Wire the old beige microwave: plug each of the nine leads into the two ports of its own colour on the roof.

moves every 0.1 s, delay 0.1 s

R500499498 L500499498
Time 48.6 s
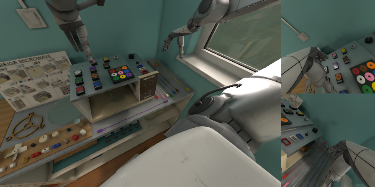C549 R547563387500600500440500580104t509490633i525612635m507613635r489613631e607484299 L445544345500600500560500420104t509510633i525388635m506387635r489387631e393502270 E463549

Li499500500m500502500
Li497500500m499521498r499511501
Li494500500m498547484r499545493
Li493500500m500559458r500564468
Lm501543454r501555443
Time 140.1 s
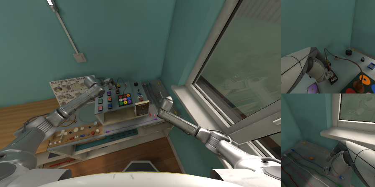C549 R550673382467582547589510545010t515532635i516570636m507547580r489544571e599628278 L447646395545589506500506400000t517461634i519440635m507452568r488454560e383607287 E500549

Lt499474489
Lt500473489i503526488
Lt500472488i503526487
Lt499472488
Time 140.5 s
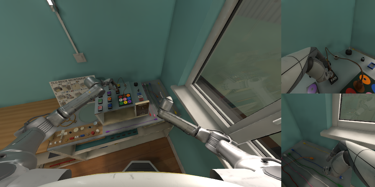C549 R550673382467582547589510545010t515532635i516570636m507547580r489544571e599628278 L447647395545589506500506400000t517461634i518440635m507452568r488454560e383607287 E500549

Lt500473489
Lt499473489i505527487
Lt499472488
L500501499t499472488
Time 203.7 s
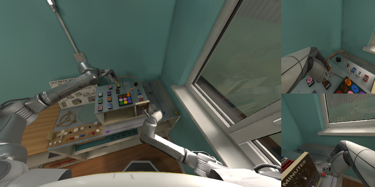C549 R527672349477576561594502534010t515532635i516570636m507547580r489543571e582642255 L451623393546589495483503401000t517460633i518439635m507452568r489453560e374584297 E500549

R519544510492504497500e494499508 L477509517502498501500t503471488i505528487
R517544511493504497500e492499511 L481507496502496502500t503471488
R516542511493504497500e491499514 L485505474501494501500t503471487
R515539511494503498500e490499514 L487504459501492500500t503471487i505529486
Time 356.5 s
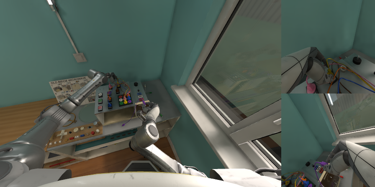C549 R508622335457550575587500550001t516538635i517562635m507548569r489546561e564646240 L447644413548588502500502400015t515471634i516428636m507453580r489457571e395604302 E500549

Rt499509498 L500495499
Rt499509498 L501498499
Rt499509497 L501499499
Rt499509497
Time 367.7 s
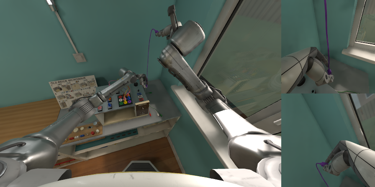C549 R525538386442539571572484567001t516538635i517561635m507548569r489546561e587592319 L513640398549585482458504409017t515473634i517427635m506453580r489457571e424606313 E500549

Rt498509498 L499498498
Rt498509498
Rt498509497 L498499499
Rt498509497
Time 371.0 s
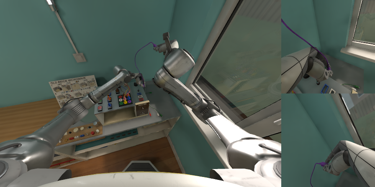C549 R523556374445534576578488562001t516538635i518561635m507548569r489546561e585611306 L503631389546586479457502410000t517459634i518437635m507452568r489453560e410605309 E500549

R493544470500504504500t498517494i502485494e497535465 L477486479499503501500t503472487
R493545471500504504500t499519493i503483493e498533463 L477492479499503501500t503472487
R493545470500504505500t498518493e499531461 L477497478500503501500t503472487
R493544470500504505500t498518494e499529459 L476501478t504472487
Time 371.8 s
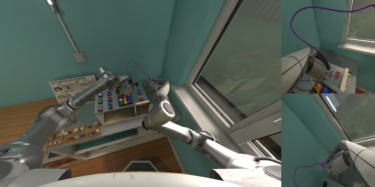C549 R517594350451527583586498551000t516538635i517560635m507548568r489547560e583635274 L483628372543587477451501413000t517459634i518437635m507452568r489453560e390605297 E500549

R484546491493501498500t498514495i502487495e492510482 L493501493500501500500t504472487
R482545498491500496500t497509497i501492497e489507490 Lt504472487
R480544501490500494500t497510497i501491497e486505495 Lt504472487
R480543502490500494500t498513496i502489496e484503498 Lt504472487
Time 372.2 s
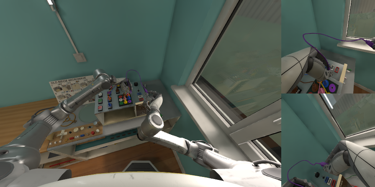C549 R510614348454537581587500550001t516537635i517561635m507548568r489547560e579639268 L480629370543587476450501413000t517459634i518437635m507452568r489453560e388605296 E500549

R484536501491500495500t498515495i502487495e486503499 Lt504472487
R489524500493500497500t498516495i502485494 Lt504472487
R494513499496499498500t499518494i503484493 Lt504472487
Rt498516495i502486495 Lt504472487
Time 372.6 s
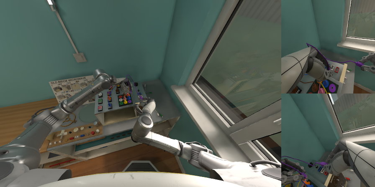C549 R503628348457549576587500549000t516538635i517560635m507548568r489547560e574640267 L480629370543587476450501414000t517459634i518437635m507452568r489453560e388605295 E500549

Rt498511497i502491497 Lt504472487
R502499499t497509498i501493498 Lt503472487i504528487
Rt498509497 Lt503472487
Rt497509497m500500501 Lt503472487
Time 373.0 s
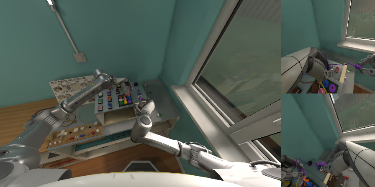C549 R503629348457550575587499550001t516538635i517561635m507548568r489547560e574640267 L480629370543587476450501414000t517459634i518437635m507452568r489453560e388605295 E500549

Rt498509497r500499501 Lt503472487
R501499499t498509498i502491497 L502499499t503472487
Rt498509498 Lt503472487
Rt498509498 Lt503472487
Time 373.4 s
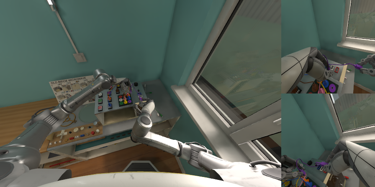C549 R503629348457550575587499550001t516538635i518561635m507548569r489546561e575640267 L481629370543587476450501414000t517459634i517437635m507452568r489453560e388605296 E500549

Rt498509497 Lt503472487
Rt498509497 Lt503472487
Rt498509497 Lt503472487
Rt498509497 Lt503472487
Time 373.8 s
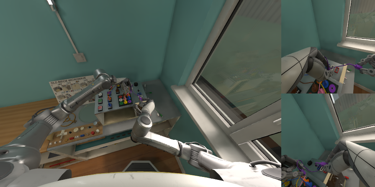C549 R503629348457550575587499550001t516538635i518561635m507548569r489546561e575640267 L481629370543587476450501414000t517459634i517437635m507452568r489453560e388605296 E500549

Rt498509497 Lt503472487
Rt498509497 Lt503472487
Rt498509497 Lt503472487
Rt498509497 Lt503472487
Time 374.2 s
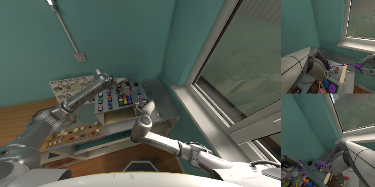C549 R503629348457550575587499550001t516538635i518561635m507548569r489546561e575640267 L481629370543587476450501414000t517459634i517437635m507452568r489453560e388605296 E500549

Rt498509498i501492497 Lt503472487
Rt498509498 Lt503472487
Rt498509497 Lt503472487
Rt498509497 Lt503472487
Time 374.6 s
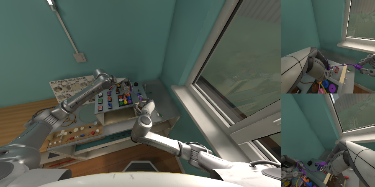C549 R503629348457550575587499550001t516537635i518561635m507548569r489546561e575640267 L481629370543587476450501414000t517459634i517437635m507452568r489453560e388605296 E500549

Rt498509497 L500500498t503472487
Rt498509498 L499503496501500500500t503472487
Rt498509498 L497507493502500500500t503472487
R501499499t498509498 L495514488502500500500t503471487i505529486
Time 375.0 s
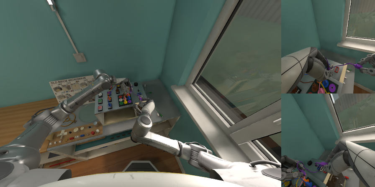C549 R503629348457550575587499550001t516537635i518561635m507548569r489546561e574640267 L480630369543587477450501413000t517459634i517437635m507452568r489453560e387606294 E500549

Rt498509497 L494520486503500500500t503471487
Rt499509497 L495524489t503471487
Rt499509497 L497526493501500499500t503471487
Rt499509497 L499523496t503471487
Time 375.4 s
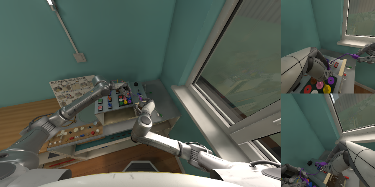C549 R503629348457550575586499550001t516538635i518561635m507548569r489546561e575640267 L478639365543588479450504414000t517458634i518437635m507452568r489453560e386611287 E500549

Rt499509497 L501518498t503471487
Rt499509498 L501513499t503471487
Rt499509498 L501510499t503471487
Rt499509498 L501507498500500501500t503471487
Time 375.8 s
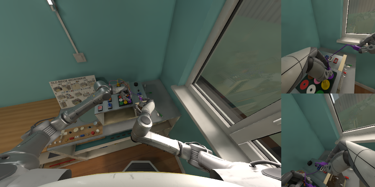C549 R503629349457550575587499550001t516537635i518561635m507548569r489546561e575640267 L477646365544588480450505414000t517458634i518437635m507452568r489453560e387613285 E500549

Rt499509497 L500507497t503471487
Rt499509497 Lt503472487
Rt499509497 Lt503472487
Rt499509497 Lt503472487
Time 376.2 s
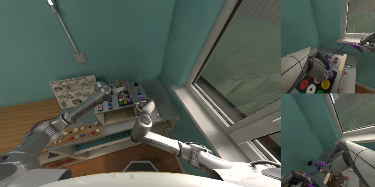C549 R503629349457550575587499550001t516538635i518561635m507548569r489546561e574640268 L477646365544588481450506414000t517458634i518437635m507452568r489453560e387613286 E500549

Rt499509498 Lt503472487
Rt499509498 Lt503472487
Rt499509498 L501504498t503472487
Rt499509497 L501501498t503472487
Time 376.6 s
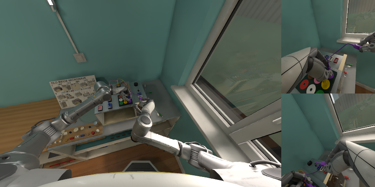C549 R503629349457550575587499550001t516538635i518561635m507548569r489546561e574640268 L477646365544588481450506414000t517458633i518437635m507452568r489453560e387613286 E500549

Rt499509497 L501499499t503472487
Rt499509497 L501498499t503472487
Rt499509497 L501501499t503472487
Rt499509498 L502504499t503472487
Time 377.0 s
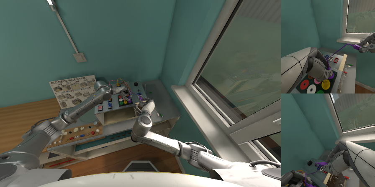C549 R503629349457550575587499550001t516538635i518561635m507548569r489546561e575640267 L477646365543588480450505414000t517458634i518437635m507452568r489453560e387613285 E500549

Rt499509498 L502506498t503472487
Rt499509498 L501508498t503472487
Rt500509497 Lt503472487
Rt500509497 L500508499t503472487
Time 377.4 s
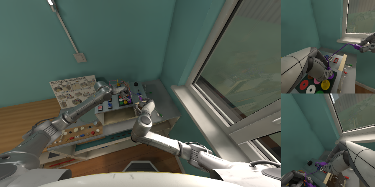C548 R503629349457550575587499550001t516538635i518561635m507548569r489546561e574640268 L478646366544588480450506414000t517458633i518437635m507452568r489453560e387613286 E500549

Rt500509497 Lt503472487
Rt500509498 Lt503472487
Rt500509498 L500507498t503472487
Rt500509498 L500505498t503472487
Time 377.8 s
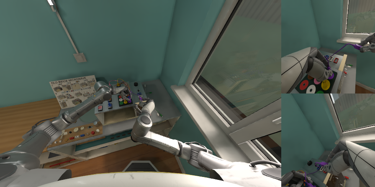C548 R503629349457550575587499550001t516538635i518561635m507548569r489546561e575640268 L478646366544588480450506414000t517458633i518437635m507452568r489453560e387613286 E500549

Rt500509497 L501503498t503472487
Rt500509497 L501500498t503472487
Rt500509497 L501498498t503472487
Rt500509498 L500497497t503472487
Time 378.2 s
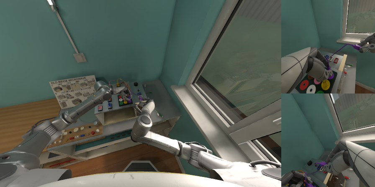C549 R503629349457550575587499550001t516538635i518561635m507548569r489546561e575640267 L477646365543588480450505414000t517458633i518437635m507452568r489453560e387613286 E500549

Rt500509498 L500498496t503472487
Rt500509498 L500502496t503472487
Rt500509497 L500505497t503472487
Rt500509497 L500507497t503472487
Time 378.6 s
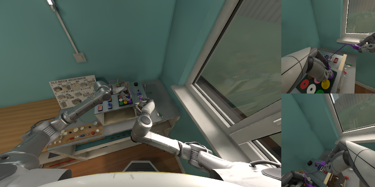C549 R503628348457550575587499550001t516538635i518561635m507548569r489546561e575640267 L477646364543588480450505414000t517458633i518437635m507452568r489453560e387613285 E500549

Rt500509497 L501507498t503472487
Rt500509497 L500507498t503472487
Rt500509498 L500507498t503472487
Rt500509498 Lt503472487
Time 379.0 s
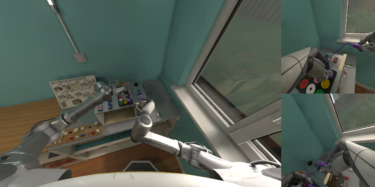C549 R503629349457550575587499550001t516538635i518561635m507548569r489546561e574640268 L477646365543588481450506414000t517458633i518436635m507452568r489453560e386613285 E500549

Rt500509498 Lt503472487
Rt500509497 Lt503472487
Rt501509497 L500506498t503472487
L500503498t503472487
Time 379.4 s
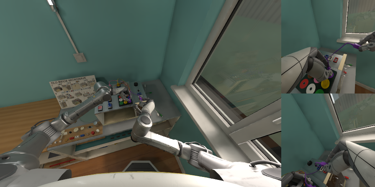C549 R503629349457550575587499550001t516538635i518561635m507548569r489546561e574640268 L477646365544588481450506414000t517458633i518436635m507452568r489453560e387613285 E500549

L500500498t503472487
L500498499t503472487
L500497500t503472487
L501499500t503472487
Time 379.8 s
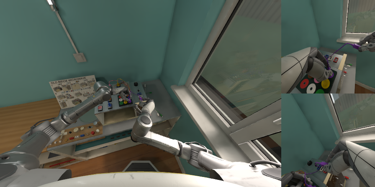C549 R503629349457550575587499550001t516538635i518561635m507548569r489546561e575640267 L477646364543588480450505414000t517458633i518437635m507452568r489453560e386613285 E500549

L501503499t503472487
L501506499t503472487
L500508499t503472487
Lt503472487
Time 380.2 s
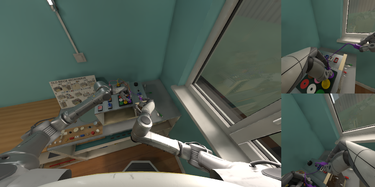C549 R503628349457550575587499550001t516538635i518561635m507548569r489546561e575640268 L477646365543588480450505414000t517458633i518437635m507452568r489453560e387613286 E500549

Lt503472487
Lt503472487
Lt503472487
Lt503472487
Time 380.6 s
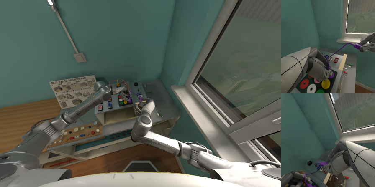C549 R503629349457550575587499550001t516538635i518561635m507548569r489546561e574640268 L477646366544588480450506414000t517458633i518437635m507452568r489453560e387613286 E500549

L500505499t503472487
L500502499t503472487
L501500499t503472487
L501497499t503472487
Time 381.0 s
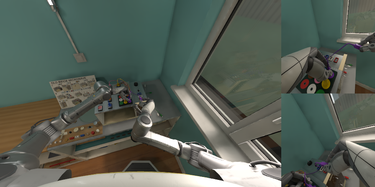C549 R503629349457550575587499550001t516538635i518561635m507548569r489546561e575640268 L477646365543588480450505414000t517458633i518437635m507452568r489453560e387613286 E500549

L502497498t503472487
L503499497t503472487
L504502497t503472487
L503505497t503472487
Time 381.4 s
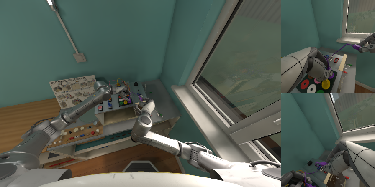C549 R503628348457550575587499550001t516538635i518561635m507548569r489546561e575640267 L477646364543588480450505414000t517458633i518437635m507452568r489453560e387613285 E500549

L501506498t503472487
L501507498t503472487
L501507498t503472487
Lt503472487
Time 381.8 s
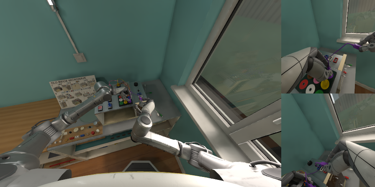C549 R503629349457550575587499550001t516538635i518561635m507548569r489546561e575640268 L478646365543588480450505414000t517458633i518437635m507452568r489453560e387613285 E500549

Lt503472487
Lt503472487
Lt503472487
L500505499t503472487
L500503499t503472487
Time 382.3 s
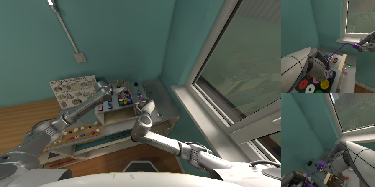C549 R503629349457550575587499550001t516538635i518561635m507548569r489546561e575640268 L478646365543588480450505414000t517458633i518437635m507452568r489453560e387613286 E500549

L500500499t503472487
L501496498t503472487
Ri500493498 L501490498t503472487
L502484498t503472487
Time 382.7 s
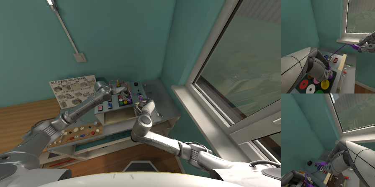C549 R503629349457550575587499550001t516538635i518561635m507548569r489546561e575640267 L478645364543588480450505414000t517458633i518437635m507452568r489453560e387612285 E500549

L502478499t503472487
L502474501t503472487
L504474506t503472487
L506475510t503472487
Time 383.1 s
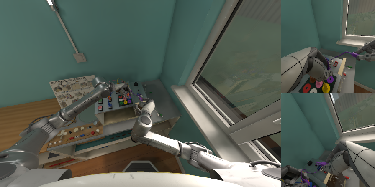C549 R503628349457550575587499550001t516538634i517562636m507548569r489546561e575640267 L478635366543588480450505414000t517458633i518437635m507452568r489453560e386609289 E500549

L506481511t503472487
L505488508t503472487
L503494504t503472487
Lt503472487
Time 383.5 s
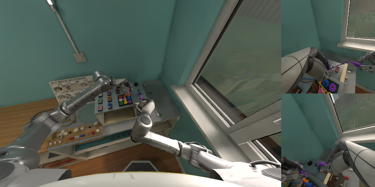C549 R503629348457550575587499550001t516538634i517562636m507548569r489546561e574640267 L480629369543588480450504414000t517458633i518437635m507452568r489453560e387606293 E500549

Lt503472487
Lt503472487
Lt503472487
Lt503472487
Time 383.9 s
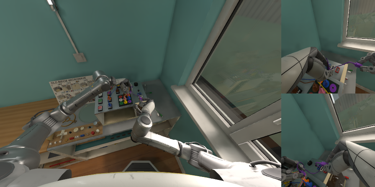C549 R503629348457550575587499550001t516538634i517562636m507548569r489546561e575640267 L480629369543588480450505414000t517458633i518437635m507452568r489453560e387606294 E500549

Lt503472487
Lt503472487
Lt503472487
L501499498t503472487
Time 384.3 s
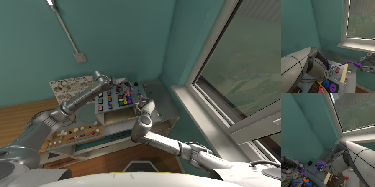C549 R503629348457550575587499550001t516538634i517562636m507548569r489546561e575640267 L480629369543588480450505414000t517458633i518437635m507452568r489453560e387606293 E500549

L499502496t503472487
L497507493t503472487
L496514489t503472487
L495520487501500500500t503472487
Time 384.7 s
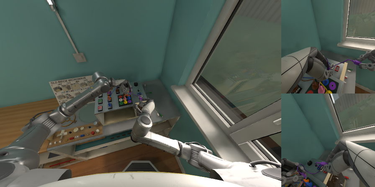C549 R503629348457550575587499550001t516538634i517562636m507548569r489546561e575640267 L479633367543588480450505414000t517458633i518437635m507452568r489453560e386608290 E500549

L496524490t503472487
Ri501491497 L498525494t503472487
L500522497t503472487
L501517498t503472487
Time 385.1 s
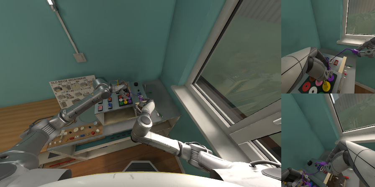C549 R503629348457550575587499550001t516538635i517562635m507548569r489546561e575640267 L477643365543588480450505414000t517458633i518437635m507452568r489453560e386612286 E500549

L501512498t503472487
L500509499t503472487
L500506498t503472487
L500506498t503472487
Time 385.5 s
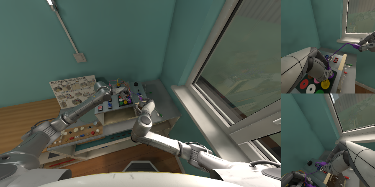C549 R503629349457550575587499550001t516538635i517562635m507548569r489546561e574640267 L477646365544588481450506414000t517458633i518437635m507452568r489453560e387613285 E500549

Lt503472487
L500506499t503472487
Lt503472487
Lt503472487
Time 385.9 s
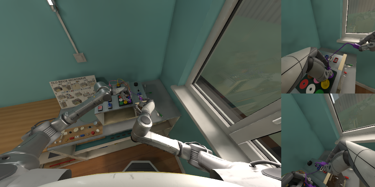C549 R503629349457550575587499550001t516538635i517562635m507548569r489546561e575640268 L477646365544588481450506414000t517458633i518437635m507452568r489453560e387613285 E500549

L500505499t503472487
L500503499t503472487
L500500499t503472487
L501498499t503472487
L501497498t503472487
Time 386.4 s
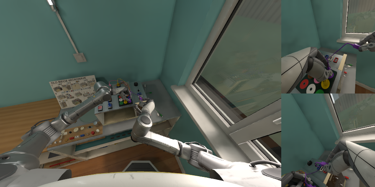C549 R503629349457550575587499550001t516538635i517562635m507548569r489546561e575640267 L477646365543588481450506414000t517458633i518437635m507452568r489453560e387613285 E500549

L502500498t503472487
L502504498t503472487
L501506497t503472487
L501507497t503472487
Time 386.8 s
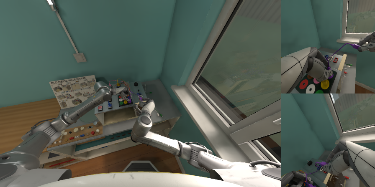C549 R503628349457550575587499550001t516538635i517562635m507548569r489546561e575640267 L478646365543588481450506414000t517458633i518437635m507452568r489453560e387613285 E500549

L500507498t503472487
Lt503472487
Lt503472487
Lt503472487
